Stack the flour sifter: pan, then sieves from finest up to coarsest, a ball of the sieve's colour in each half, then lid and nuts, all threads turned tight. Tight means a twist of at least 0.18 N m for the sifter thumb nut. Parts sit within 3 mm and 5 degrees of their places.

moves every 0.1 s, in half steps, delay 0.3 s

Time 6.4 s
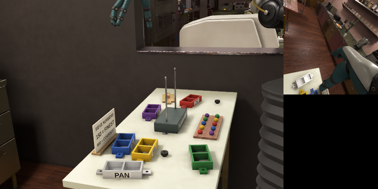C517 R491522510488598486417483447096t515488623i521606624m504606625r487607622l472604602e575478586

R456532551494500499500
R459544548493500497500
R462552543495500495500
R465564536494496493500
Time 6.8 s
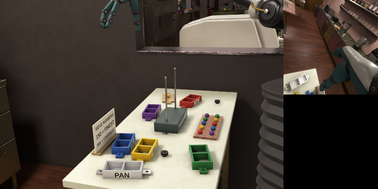C517 R481527521488597481417479448096t515488623i521606624m504606625r487607622l472604602e570497593

R468572530494494493500e476602493
R474582520494492491500
R476588513494492493500
R477594507497490495500
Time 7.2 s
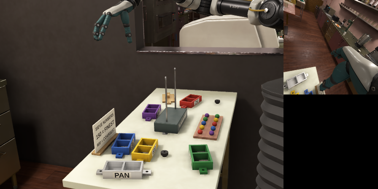C517 R474539530493597476417481447096t515488623i521606624m504606625r487607622l472604602e565517593

R480600504501486496500
R483604496503482497500
R482606492506480501500
R485606487509480504500
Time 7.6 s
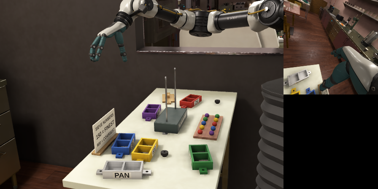C517 R469559532499596473421483442096t515488623i521606624m504606625r487607622l472604602e561538587

R488608482511478506500
R493610477513474505500
R498608472513472505500
R504606464514470507500
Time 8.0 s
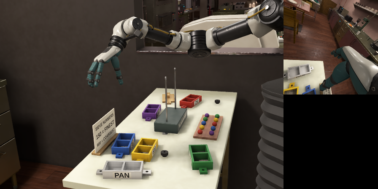C517 R466581530501598478430485430096t515488623i521606624m504606625r487607622l472604602e557555575

R509598459514470507500
R516592453513468505500
R519584449513468505500
R523576448511468504500
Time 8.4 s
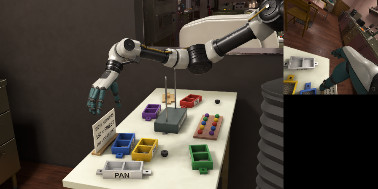C517 R466604523501599487447490416096t515488623i521606624m504606625r487607622l472604602e555567561

R525566447509470502500
R526558451507472503500
R527548453507474503500
R525542458505476503500
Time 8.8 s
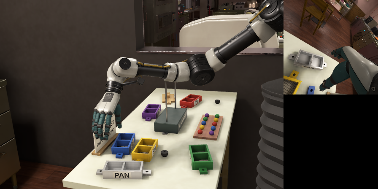C517 R470620513501600495467496406096t515488623i521606624m504606625r487607622l472604602e554573547

R522532460504480501500
R519526467502484502500
R517516474502486502500
R515510482502490500500
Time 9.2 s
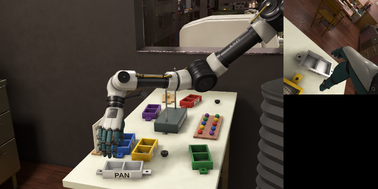C517 R474630505500600499483499401096t515488623i521606624m504606625r487607622l472604602e554575538

R510504490
hold
hold
hold
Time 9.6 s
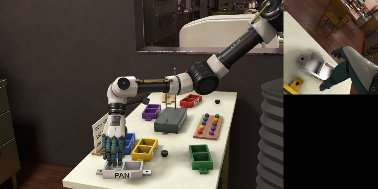C517 R476633501501600500490500400096t515488623i521606624m504606625r487607622l472604602e554576535

hold
hold
R504492499
R504490499
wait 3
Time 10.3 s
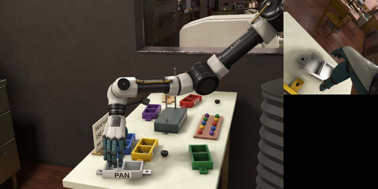C517 R476633501501600500490500400096t515488623i521606624m504606625r487607622l472604602e554576535

hold
R504496499i501500500r500495501
Rm501500500r500472499l501485506
Ri502500500m502500500r501440477l505454502
Rr502441452l507437478
Rr505466447l506452454
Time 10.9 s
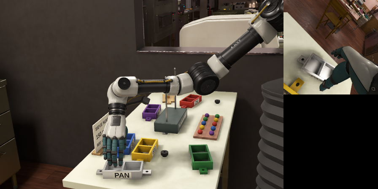C517 R477633501501600500490500400096t515488623i522605624m504606625r487598623l472601604e554577535

Rr503492467l504481457
Rr500499492
Rr500500498l501500495
R504506499t500505501i501492501m500495500r499500498l501500498
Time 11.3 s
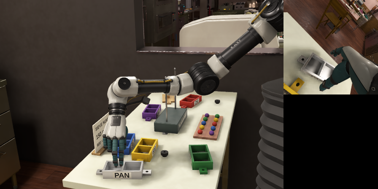C517 R477633501501600500490500400096t515488623i523606624m506606625r490540569l478538567e554577535

R508530498500498502500
R510550498i500493501m500495500l500501498
R508556498t500507500i500495500m500495500
R504544499i500495500m500495500
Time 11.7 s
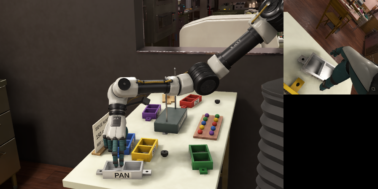C517 R477635501500600500491500400094t515492624i524599625m506603625r490540567l479539560e554577534

R504522499t500506500i500496500m500495500
Rt500506500i500496500m501495500
Rt500507500i500495500m501495500
Rt500506500m500495500
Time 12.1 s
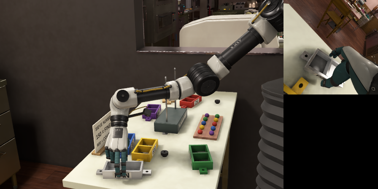C517 R478645501500600500491500400080t515499624i524593626m506596625r490540566l479539560e553576531

Rt500506500i500496500m500495500
Rt500501500i500501500m500495500
Rm500495500
Rm500499500
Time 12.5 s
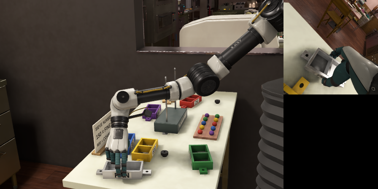C517 R478645501500600500491500400071t515504624i524589625m506591625r490540566l479539560e553576531

Rt500513500i500494500m500496499r500500499l500500499
Rt501527498i499487500m500489499r500500497l500500497
Rt502539494i499481499m499483497
Rt502536494m499482497r500500497l501501497
Rt502537494i499480499m499481497r500500497l501501498
R502480500498502500500l501501498
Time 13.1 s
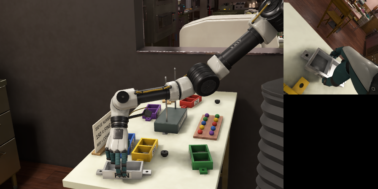C517 R478645501500600500491500400067t515506624i524588625m507589625r490540564l478539558e553576531

R502462500498508500500r500500497l500500498
R503438505500520502500
R508424508500530500500t503537493m500482497r500501497l500500498
R512420510500538500500
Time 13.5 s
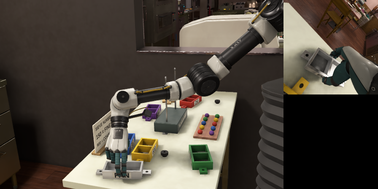C517 R477643500500600500490500400066t515506625i524588626m506588625r490540561l479540555e554577533

R515424511500542500500r500501498l500501498
R517430511500542500500
R517434513498542500500r500501498
R517438513498540500500
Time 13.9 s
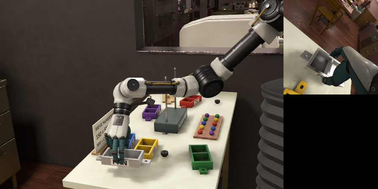C517 R479630502499600500469500405066t515507624i524588626m507588625r490541558l478540553e562582545

R518440515500542500500
R519440512500542498500r500502499l500501499
R521440514500542498500
R521440514500540500500
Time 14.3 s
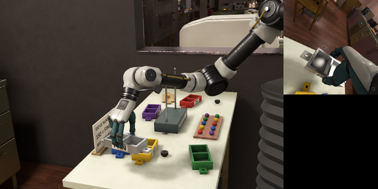C517 R482617505499600500443499418066t515507624i524588626m507588625r490541556l478541552e568583555

R520440516500542500500
R520440516500542500500
R522438518500542500500
R524436517500542500500
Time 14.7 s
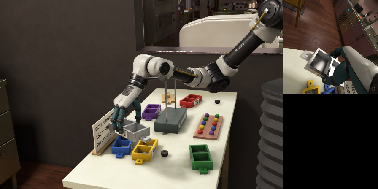C517 R485606508499600500422499438066t515507624i524588626m507588625r490543556l478542551e571582561

R525432519500542500500
R525426521500540498500
R526420523500540498500
R525426519500534500500
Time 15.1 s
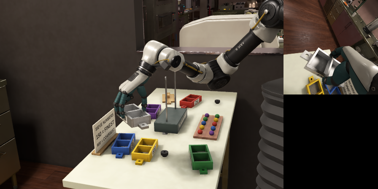C517 R489594512499600500407499463066t515507624i524588626m507588625r490543556l478542551e571580565

R522440516500524500500
R514464507502514500500
R505482503
hold
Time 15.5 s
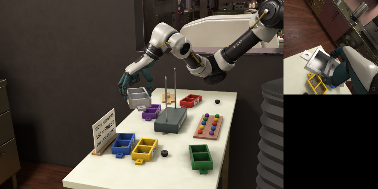C517 R494580517499600499401499488066t515507624i524588626m507588625r490543556l478542551e567575568

hold
Rt504537493i498481498
hold
hold
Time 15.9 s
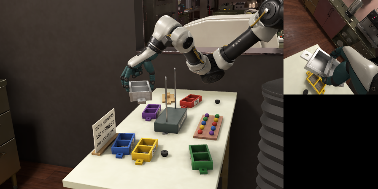C517 R495577518499600500400499492066t515507624i524588626m507588625r490543556l478542551e567575567

R503496493
hold
hold
hold
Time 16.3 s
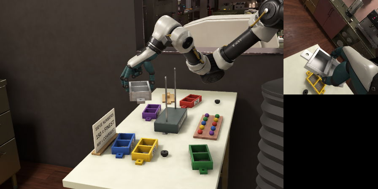C517 R495577518499600500400499492066t516507625i524588625m506588625r490543556l478542551e567575566

hold
R502496498 B498497495
B493492483
B487486469
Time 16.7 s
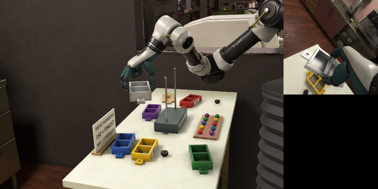C517 R495577517499600500400499492066t516507625i524588625m506588625r490543556l478542551e567576565

R506496507498500500500t501537493 B482480457
B478475448
B475472442
B474471439
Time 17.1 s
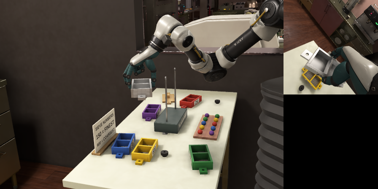C517 R499577536499600500400499501066t516507625i524588625m506588625r490543556l478542551e575575581

B474471438
B476473442
B479477449
B482481459
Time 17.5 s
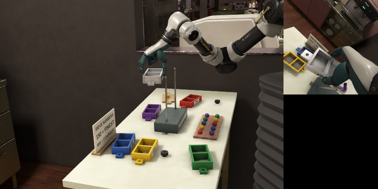C517 R514578579499600500402499519066t516507624i524588625m506588625r490543556l478542551e596575607

B488486471
R496496493 B494492484
hold
hold
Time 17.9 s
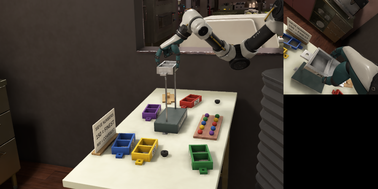C517 R529577606499600500405499531066t516507624i524588625m506588625r490543556l478542551e613576623

hold
hold
hold
hold
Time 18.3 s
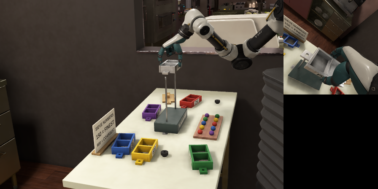C517 R529577607499600500405499532066t516507624i524588625m506588625r490543556l478542551e614576623

hold
hold
hold
R499498496t501536493
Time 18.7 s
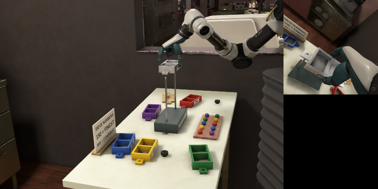C517 R530578608499600500405499532066t516507624i524588625m506588625r490543556l478542551e614576624

R500504498502500498500
R500508498
R500508498
R500506498502498500500
